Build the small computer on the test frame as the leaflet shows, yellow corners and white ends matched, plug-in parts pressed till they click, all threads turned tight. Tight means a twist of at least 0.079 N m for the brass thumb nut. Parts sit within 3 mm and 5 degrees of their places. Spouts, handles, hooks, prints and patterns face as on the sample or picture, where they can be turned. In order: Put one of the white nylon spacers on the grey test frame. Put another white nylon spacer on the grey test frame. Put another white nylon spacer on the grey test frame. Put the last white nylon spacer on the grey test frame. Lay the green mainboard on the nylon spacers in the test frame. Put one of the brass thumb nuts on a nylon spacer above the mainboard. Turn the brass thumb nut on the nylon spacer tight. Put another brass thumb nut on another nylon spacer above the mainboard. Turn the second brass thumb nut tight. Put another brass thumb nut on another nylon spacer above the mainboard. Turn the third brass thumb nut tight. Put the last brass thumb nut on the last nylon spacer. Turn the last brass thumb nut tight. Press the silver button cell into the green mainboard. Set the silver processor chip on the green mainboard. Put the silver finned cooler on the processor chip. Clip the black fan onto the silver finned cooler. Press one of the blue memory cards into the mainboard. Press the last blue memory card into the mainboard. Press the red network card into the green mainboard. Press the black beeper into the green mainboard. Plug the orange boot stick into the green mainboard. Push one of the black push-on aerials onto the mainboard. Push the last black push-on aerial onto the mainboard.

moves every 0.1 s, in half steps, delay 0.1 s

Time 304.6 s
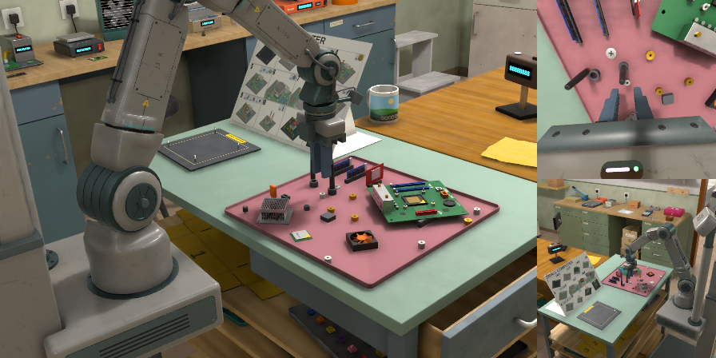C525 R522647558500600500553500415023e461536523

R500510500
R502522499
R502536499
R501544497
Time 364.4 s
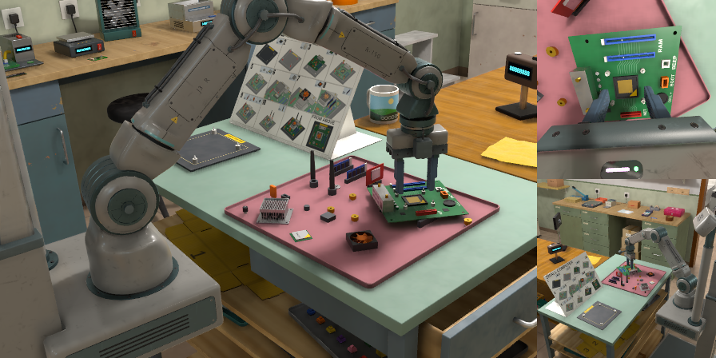C525 R568652541501600500599499512054e493553519

R500526500
R500516500500500500500
R498512501
hold
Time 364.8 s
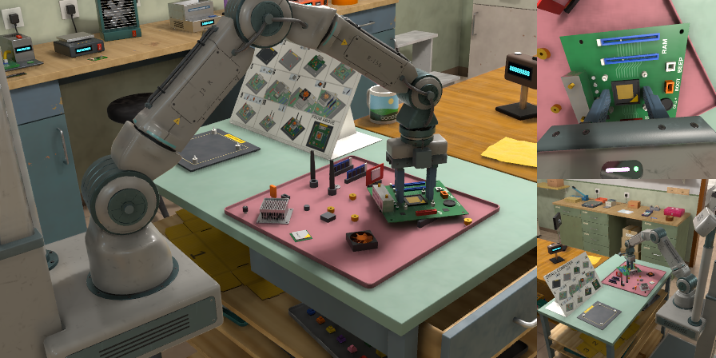C525 R568656541501600500599499512051e494555520

R500502500
R500500500500500500497
hold
R500500500500500500497
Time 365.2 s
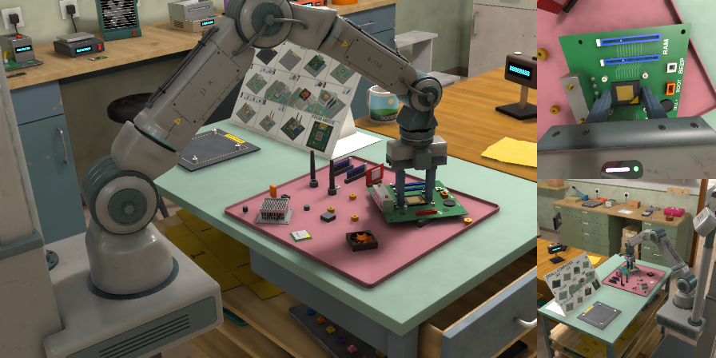C525 R568657541501600500599499512048e494556520

hold
R500500500500500500497
hold
R500500500500500500497
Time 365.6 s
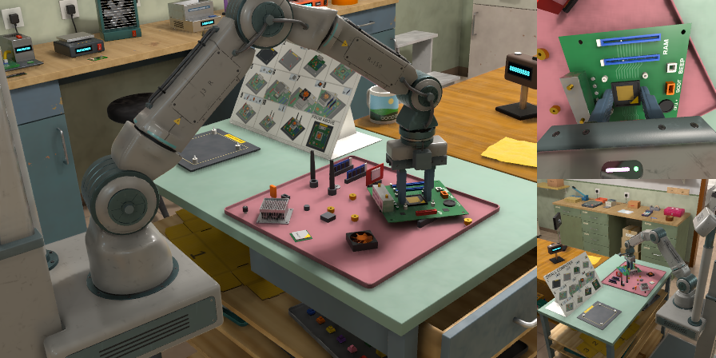C525 R568657541501600500599499512043e494556520

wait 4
R500468500500504500500
R498436501500508500500
R488408509500518500500
R474404521500526500500
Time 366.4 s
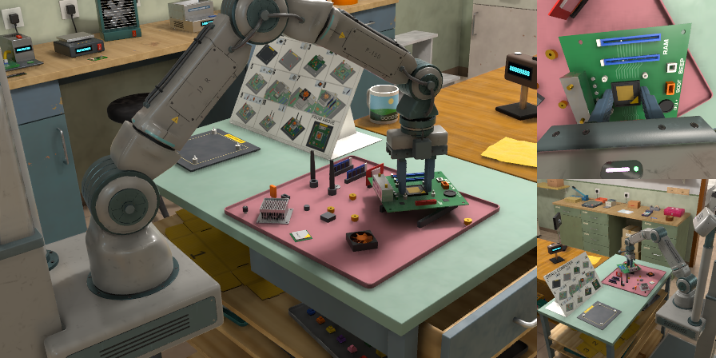C525 R568649541501600500600499508043e492554519

R452424542500532500500
R429450561500538500500
R413478576501544502500
R405490581501550502500
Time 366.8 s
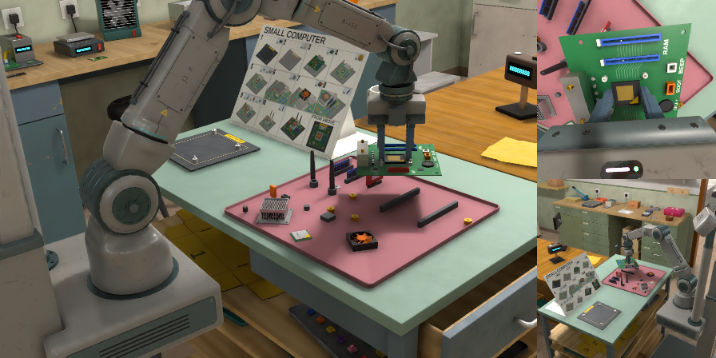C525 R557636551501600500599499483043e482546521

R401498583500556500500
R401498583500560500500
R402498585501562502500
R401498583501564502500
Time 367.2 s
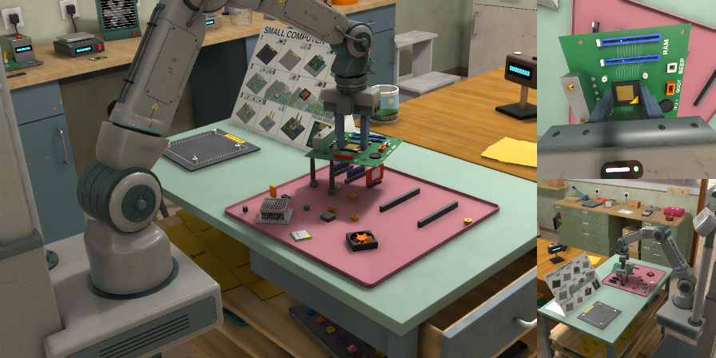C525 R537636568501600500584499446043e469541527

R400498585501566502500e443492535
R399498583501568502500
R402498585501570502500
R403498582501570502500
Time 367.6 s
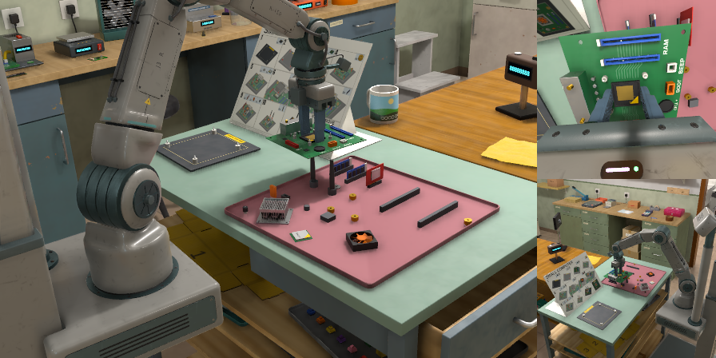C525 R517636586500600500550500413043e458539533

R402498585500568500500
R402498585500568500500
R400498585501568502500
R402498585503568501500
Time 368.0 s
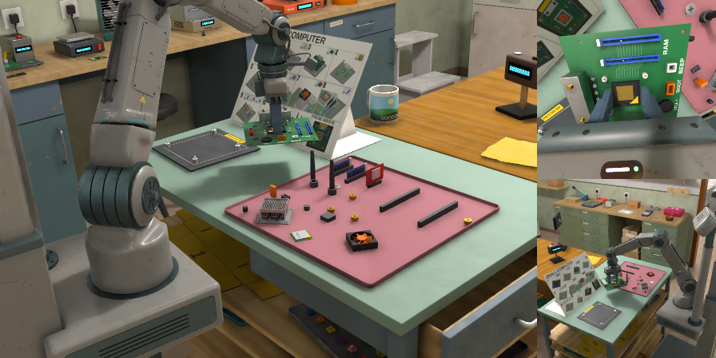C525 R497636603500600499503499400043e448541540

R401498583502564499500
R401498583500562500500
R402498585500560500500
R402500585503556501500
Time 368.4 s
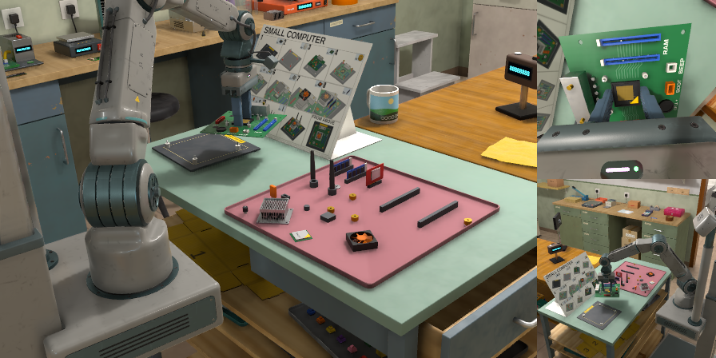C525 R477636620500600499458499409043e438544548

R405504581502550499500
R411512575502546499500
R427536562502538499500
R445558547501532502500e465548543
